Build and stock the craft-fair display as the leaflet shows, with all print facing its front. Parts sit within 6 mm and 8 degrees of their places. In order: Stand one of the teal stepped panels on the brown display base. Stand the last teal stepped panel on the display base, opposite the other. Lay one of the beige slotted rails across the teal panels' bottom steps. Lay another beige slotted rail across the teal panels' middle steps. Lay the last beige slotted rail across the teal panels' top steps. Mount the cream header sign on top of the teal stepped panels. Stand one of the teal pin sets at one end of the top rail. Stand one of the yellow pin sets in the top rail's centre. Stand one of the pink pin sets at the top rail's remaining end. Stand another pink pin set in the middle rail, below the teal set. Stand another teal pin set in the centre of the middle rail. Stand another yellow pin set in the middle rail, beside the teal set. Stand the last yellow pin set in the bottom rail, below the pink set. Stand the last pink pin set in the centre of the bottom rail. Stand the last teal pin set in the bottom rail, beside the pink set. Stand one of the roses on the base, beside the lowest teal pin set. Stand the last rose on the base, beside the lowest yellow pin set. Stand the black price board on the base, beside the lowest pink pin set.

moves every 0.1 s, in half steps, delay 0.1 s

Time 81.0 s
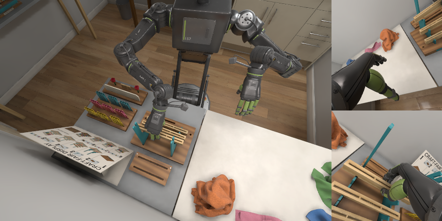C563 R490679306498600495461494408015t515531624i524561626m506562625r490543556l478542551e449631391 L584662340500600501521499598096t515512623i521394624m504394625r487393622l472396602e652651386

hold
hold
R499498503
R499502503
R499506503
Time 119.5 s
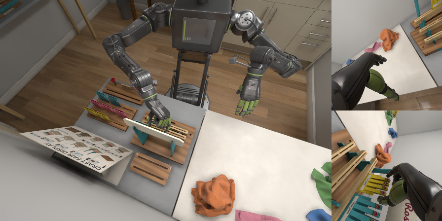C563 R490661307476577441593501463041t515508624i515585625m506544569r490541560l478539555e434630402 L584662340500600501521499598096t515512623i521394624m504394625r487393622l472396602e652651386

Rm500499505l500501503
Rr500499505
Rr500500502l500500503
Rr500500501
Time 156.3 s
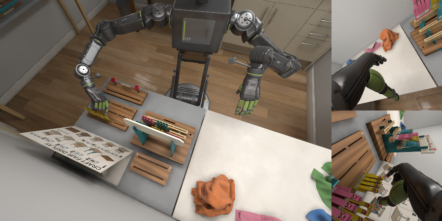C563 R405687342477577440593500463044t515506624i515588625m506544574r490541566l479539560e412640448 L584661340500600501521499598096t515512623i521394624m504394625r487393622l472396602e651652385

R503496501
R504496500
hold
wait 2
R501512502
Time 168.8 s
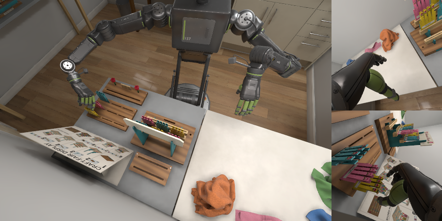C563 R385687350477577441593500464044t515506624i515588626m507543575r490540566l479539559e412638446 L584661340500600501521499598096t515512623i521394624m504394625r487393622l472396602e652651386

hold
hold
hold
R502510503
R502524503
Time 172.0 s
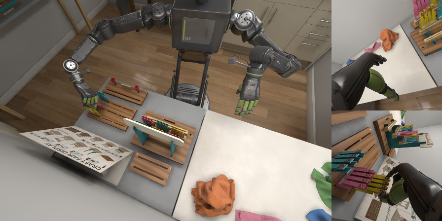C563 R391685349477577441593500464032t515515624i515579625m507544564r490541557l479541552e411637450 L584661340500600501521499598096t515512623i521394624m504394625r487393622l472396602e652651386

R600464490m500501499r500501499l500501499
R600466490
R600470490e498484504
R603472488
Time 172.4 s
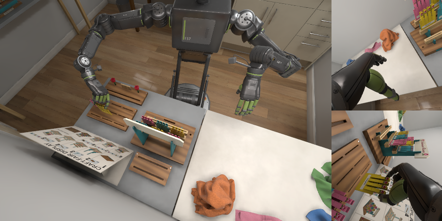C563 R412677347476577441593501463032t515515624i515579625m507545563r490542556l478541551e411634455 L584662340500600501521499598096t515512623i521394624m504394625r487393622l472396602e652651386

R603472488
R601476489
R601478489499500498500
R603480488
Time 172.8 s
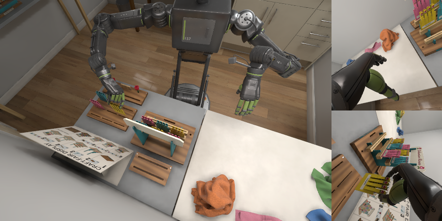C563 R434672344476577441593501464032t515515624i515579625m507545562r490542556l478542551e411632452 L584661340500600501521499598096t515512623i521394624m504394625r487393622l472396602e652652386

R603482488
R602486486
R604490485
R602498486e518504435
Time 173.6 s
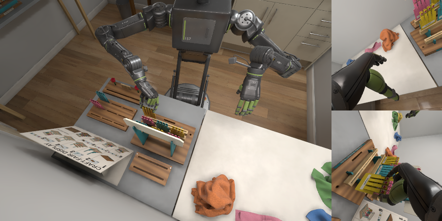C563 R478671337476577441593501463032t515515624i515579625m507545562r490542556l478542551e417636429 L584662340500600501521499598096t515512623i521394624m504394625r487393622l472396602e652652386

R506518501
hold
hold
hold
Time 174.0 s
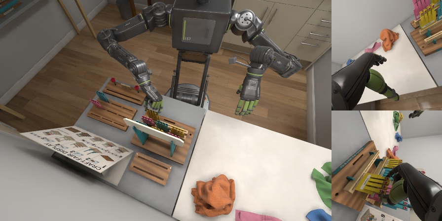C563 R481676336476577441593500463032t515515624i515579625m507545562r490542556l478542551e418639427 L584661340500600501521499598096t515512623i521394624m504394625r487393622l472396602e652652386

hold
hold
R497498502
hold
hold
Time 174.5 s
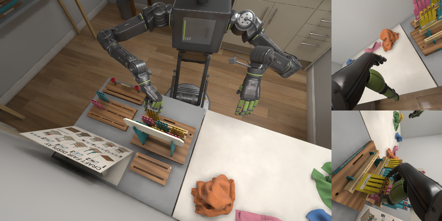C563 R480676336476577441593500463032t515515624i515579625m507545562r490542556l478542551e418639427 L584662340500600501521499598096t515512623i521394624m504394625r487393622l472396602e652652386

hold
R500504500501500502500
R500510500503500501500
R501512502
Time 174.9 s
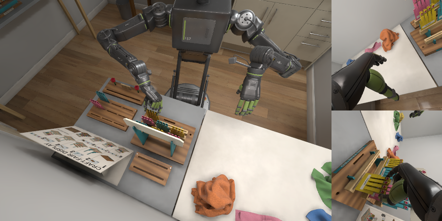C563 R480676336476577441593501463032t515515624i515579625m507545562r490542556l478542551e418639427 L584662340500600501521499598096t515512623i521394624m504394625r487393622l472396602e652652386

R501512502t500514498r500501499
R499514503
R499514503
R499508503
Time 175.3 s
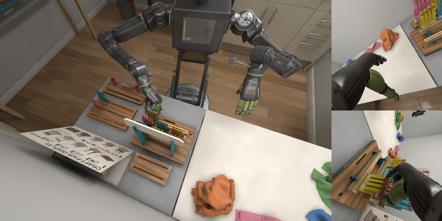C563 R480680336476578442593501463032t515515624i515579625m507545562r490543556l478542551e418640427 L584662340500600501521499598096t515512623i521394624m504394625r487393622l472396602e652652386

hold
R501498502
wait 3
Rt500507499i500493499
Rt500499500i500499500
Rt500498500i500502500
Rt500496500i500504500
Rt500495500i500505500m500499503r500499502l500499501
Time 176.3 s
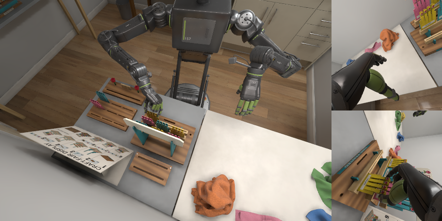C563 R480681336476578442593501463035t515513624i515580625m507545562r490543556l478542551e418641427 L584662340500600501521499598096t515512623i521394624m504394625r487393622l472396602e652652386

Rm500499506r500498506l501498505
Rt500498500r500499505l500499504
Rm500500506r500499503l501498504
Rm500500506r500499505l500499504
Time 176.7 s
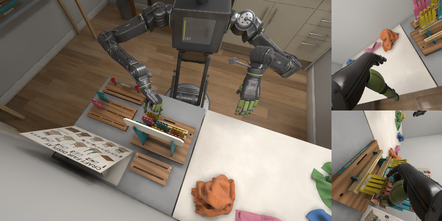C563 R480681336476578442593501463041t515509624i515585625m507544568r490541561l478540555e418641427 L584662340500600501521499598096t515512623i521394624m504394625r487393622l472396602e652652386

Rm500499505r500499505l501499504
Rl500501503
Rl500500502
Rm500500501l500500501
R499484503
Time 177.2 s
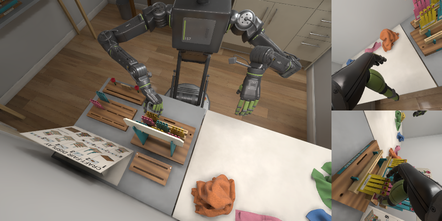C563 R480681336476578442593501463040t515509624i515585625m507543574r490540565l479539559e418641427 L584662340500600501521499598096t515512623i521394624m504394625r487393622l472396602e652652386

R499460503
R490446504t500497500i500503500
R475446506
R447460514
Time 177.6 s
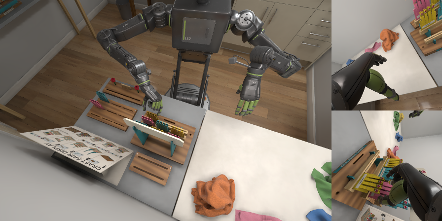C563 R479674336476578442593501463041t515508624i515586625m507543574r490540566l478539559e418638427 L584662340500600501521499598096t515512623i521394624m504394625r487393622l472396602e652652386

R416482524
R398500528
R394508530
R395510532
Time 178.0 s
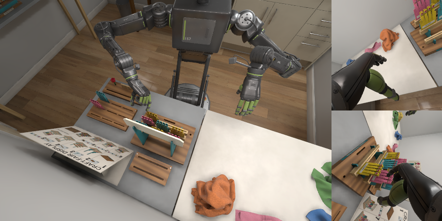C563 R463669340476578442593501463044t515506624i515588625m507543574r490540566l478539559e413634440 L584662340500600501521499598096t515512623i521394624m504394625r487393622l472396602e652652386

R396514534498500501500
R397516531
R398518533
R398518533
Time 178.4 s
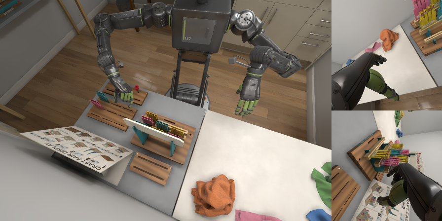C563 R439673347476577441593500463045t515506624i515588625m507543574r490540566l478539559e410632455 L584662340500600501521499598096t515512623i521394624m504394625r487393622l472396602e652652386

R401520533
R401524533
R401524533
R403528534
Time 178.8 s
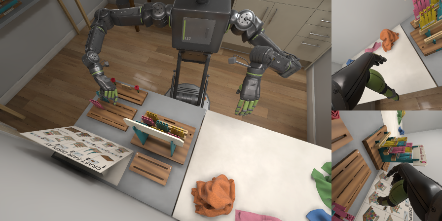C563 R416678354477577441593500463045t515506624i515588625m507543574r490540566l478539559e410631463 L584661340500600501521499598096t515512623i521394624m504394625r487393622l472396602e652652386

R404530536
R417528530
R439524524
R465514515e498502489
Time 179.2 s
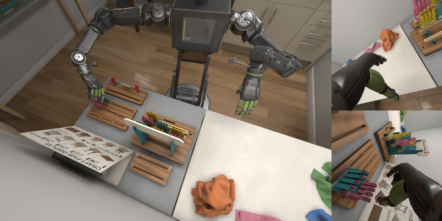C563 R395684361477577441593500464045t515506624i515588625m507543574r490540566l478539559e410632463 L584661340500600501521499598096t515512623i521394624m504394625r487393622l472396602e652652386

R486504508e499498494
R499498503498500501500e498498497
hold
hold
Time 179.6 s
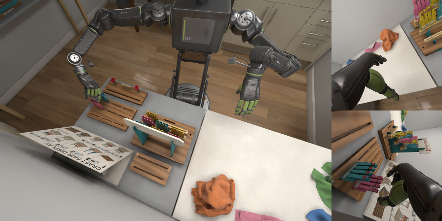C563 R390687363477577440593500464045t515506624i515588625m507543574r490540566l478539559e410632462 L584662340500600501521499598096t515512623i521394624m504394625r487393622l472396602e652651386

hold
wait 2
R506496501
hold
hold
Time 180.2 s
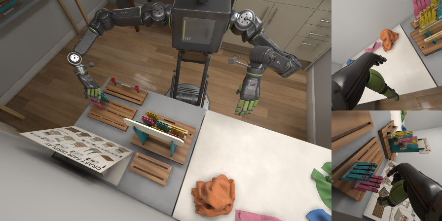C563 R390687363477577440593500464045t515506624i515588625m507543574r490540566l478539559e410632462 L584661340500600501521499598096t515512623i521394624m504394625r487393622l472396602e652651386

hold
R503512501502500499500
R503526501
R503528501
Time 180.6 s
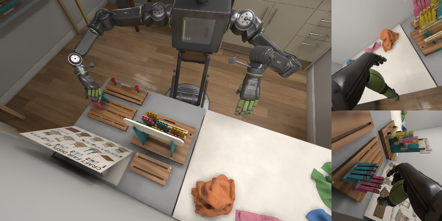C563 R391688363477577441593500464045t515506624i515588625m507543574r490540566l478539559e410632462 L584661340500600501521499598096t515512623i521394624m504394625r487393622l472396602e652651386

R503522501
R501512502
hold
hold
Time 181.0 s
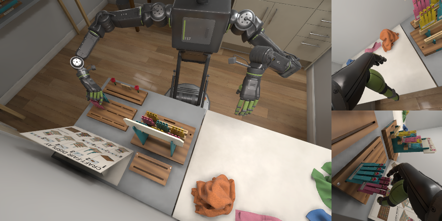C563 R391694363477577441593500464045t515506624i515588625m507543574r490540566l478539559e410634461 L584661340500600501521499598096t515512623i521394624m504394625r487393622l472396602e652651386

Rt500506500i500495500
hold
Ri500495500
Rt500505500i500495500
Ri500495500
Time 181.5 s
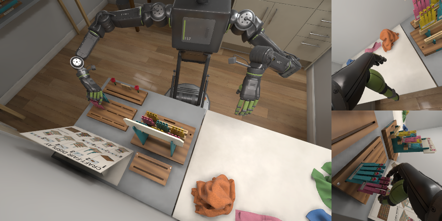C563 R391693363477577441593500464037t515511624i515583625m507543574r490540566l478539559e410634461 L584661340500600501521499598096t515512623i521394624m504394625r487393622l472396602e652651386

Rt500503500i500495500
Rt501500500i501498500
Rt501506500i501494500m500500498r500500499l500500499
Rt501511499i501489499m500500497r500500497l501500497
Rt501513499i501488499m500500497
Rt501514498i501486498m500500497r500500497l501501497
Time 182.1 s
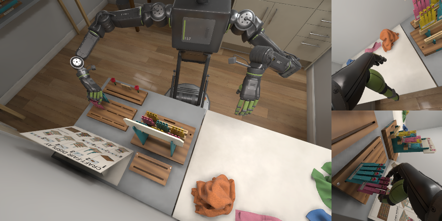C563 R391693362477577441593500464033t515514624i515579626m507544573r490540565l478539558e410634461 L584661340500600501521499598096t515512623i521394624m504394625r487393622l472396602e652651386

Rm500500497r500500497l501501497
Rm500500497
Rm500500497r500500497l500500498
Rm500500497r500500497l500500498
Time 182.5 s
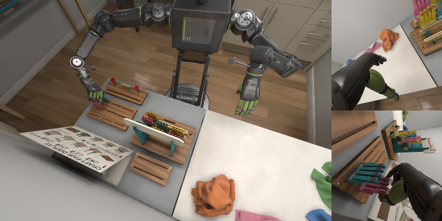C563 R391693363477577441593500464032t515514624i515579625m507544569r490540561l479540555e410634461 L584661340500600501521499598096t515512623i521394624m504394625r487393622l472396602e652651386

R503494501
R503480501m500500497r500501498l500501498
R504462500
R516452499
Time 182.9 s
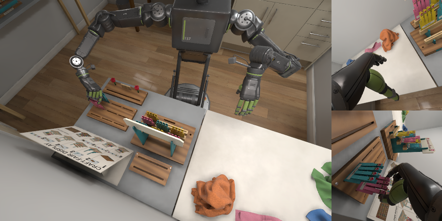C563 R391691362477577441593500464032t515514624i515579625m507544565r491540558l479540552e410633461 L584661340500600501521499598096t515512623i521394624m504394625r487393622l472396602e652651386

R531448497t500514498m500501498r499501499l500501499
R554440492
R575436489
R590438486r500501499
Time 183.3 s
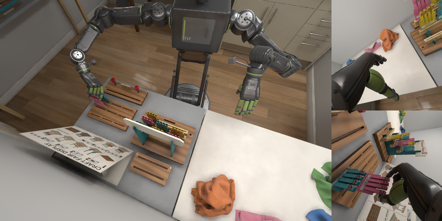C563 R400679361477577441593500464032t515515624i515579625m507545563r490541557l478541551e410630465 L584661340500600501521499598096t515512623i521394624m504394625r487393622l472396602e652651386

R597444485
R598452484
R600458483
R603466483
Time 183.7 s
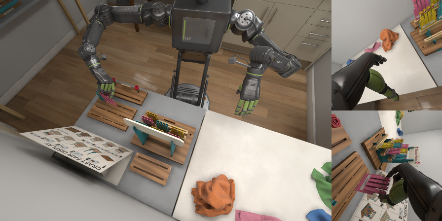C563 R420668357477577441593500464032t515515624i515579625m507545563r490542556l478542551e410628467 L584662340500600501521499598096t515512623i521394624m504394625r487393622l472396602e652652386

R604472482
R605476480
R607480479e499506449
R607484479499500498500e502504442
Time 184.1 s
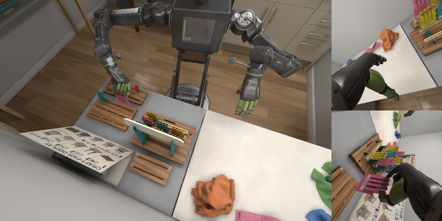C563 R440663353477577441593501464032t515515624i515579625m507545563r490542556l478542551e410630460 L584662340500600501521499598096t515512623i521394624m504394625r487393622l472396602e652652386

R607490479
R606496477
R604500473
R604506471
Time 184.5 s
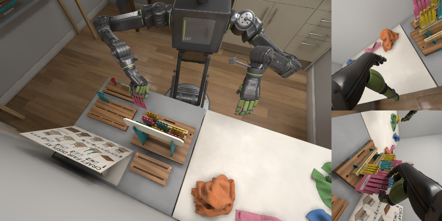C563 R466661347477577441593500464032t515515624i515579625m507545563r490542556l478542551e411632446 L584661340500600501521499598096t515512623i521394624m504394625r487393622l472396602e652652386

R602510467
R599516462
R591524457
R574536449e550522422
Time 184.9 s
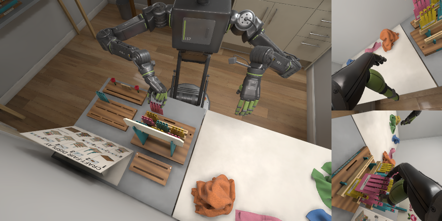C563 R489665339477577441593500464032t515515624i515579625m507545563r490542556l478542551e419637425 L584662340500600501521499598096t515512623i521394624m504394625r487393622l472396602e652652386

R556544446
R529542463
R509534485
R501518497
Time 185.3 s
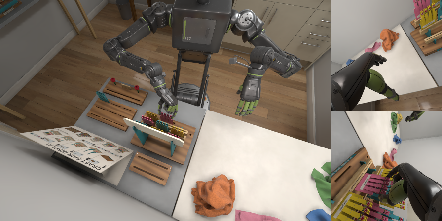C563 R499674329476577441593501463032t515515624i515579625m507545563r490542556l478542551e428642411 L584662340500600501521499598096t515512623i521394624m504394625r487393622l472396602e652651386

hold
R497498502
hold
hold
hold
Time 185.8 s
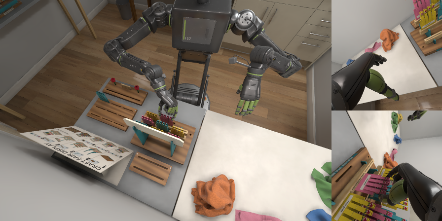C563 R499675329477577441593500464032t515515624i515579625m507545563r490542556l478542551e429643411 L584662340500600501521499598096t515512623i521394624m504394625r487393622l472396602e652651386

R497498502
R495498503
hold
hold
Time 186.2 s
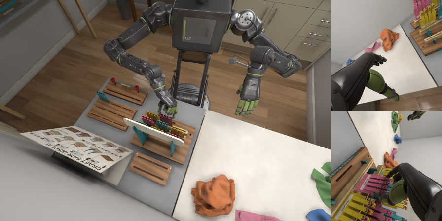C563 R498676329477577441593500464032t515515624i515579625m507545563r490542556l478542551e428643412 L584662340500600501521499598096t515512623i521394624m504394625r487393622l472396602e652651386

hold
R501502502
R503508501502502499500
R501512502
R498512501
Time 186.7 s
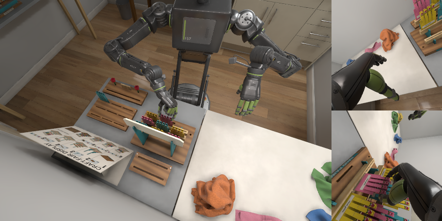C563 R499677328477578442593500463032t515515624i515579625m507545563r490542556l478542551e429644411 L584662340500600501521499598096t515512623i521394624m504394625r487393622l472396602e652651386

R498514501
R499514503
R499508503
R499502503
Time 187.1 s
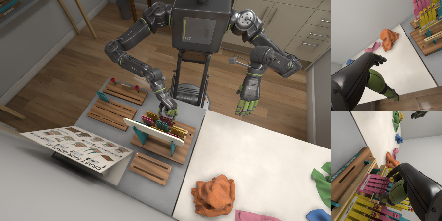C563 R499680328477578442593500463032t515515624i515579625m507545563r490542556l478542551e429645412 L584662340500600501521499598096t515512623i521394624m504394625r487393622l472396602e652651386

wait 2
Rt501510499i501490499r500501500
Rt500503500i500496500
Rt500499500i500501500r500499500
Rt500497500i500503500r500499500
Rt500495500i500505500
hold
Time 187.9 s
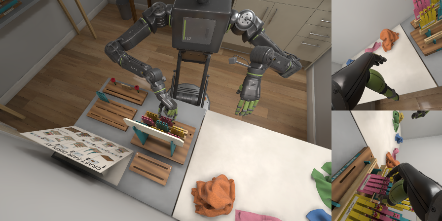C563 R499681328477578442593500463035t515513624i515581626m507545563r490542556l478542551e429646412 L584662340500600501521499598096t515512623i521394624m504394625r487393622l472396602e652651386

Rm500499503r500499502l500499501
Rm500500506r500498503l501497503
Rm500500506r500499506l500498505
Rm500500506
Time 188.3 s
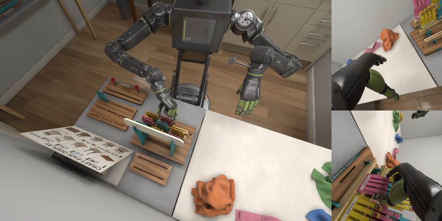C563 R499681328477578442593500463041t515508624i515584626m507544567r490540558l479539553e429646412 L584662340500600501521499598096t515512623i521394624m504394625r487393622l472396602e652651386

Rm500500505r500500503l500500502
Rm500499505r500500502l500501503
Rr500500502
R499494503r500500502
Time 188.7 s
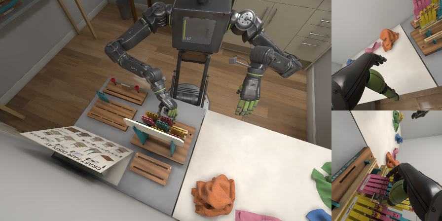C563 R499681328477578442593500463041t515508624i515584626m507544573r490540563l478540557e429646412 L584662340500600501521499598096t515512623i521394624m504394625r487393622l472396602e652651386

R499474503r500500502l501500501
R495454503t500498500i500503500r500500502
R478452514498500501500
R456462527497500502500t500498500l500499501
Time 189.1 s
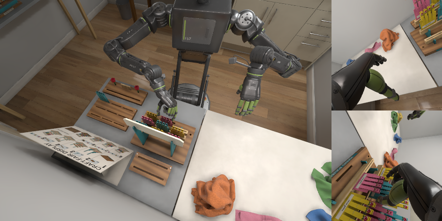C563 R498676329477578442593500463041t515508624i515585626m507543574r490540565l479540559e428643412 L584662340500600501521499598096t515512623i521394624m504394625r487393622l472396602e652651386

R430478539497498502500
R414490547496498500500
R407500551
R407504551498500501500
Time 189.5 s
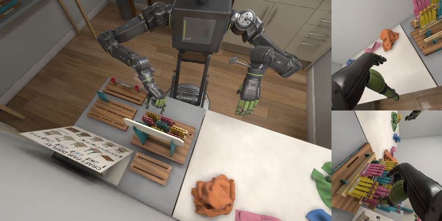C563 R482670337476576439593500464044t515506624i515587626m507543574r490540566l479539559e419639425 L584662340500600501521499598096t515512623i521394624m504394625r487393622l472396602e652651386

R408506550
R410506549498500501500
R410508549
R408510550
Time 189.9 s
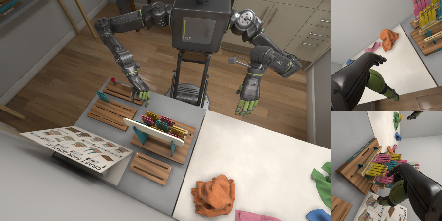C563 R461672348476575438593500464044t515506624i515587626m507543574r490540566l479539559e412635447 L584662340500600501521499598096t515512623i521394624m504394625r487393622l472396602e652651386

R407512548
R409512547498500501500
R411514546
R411514546
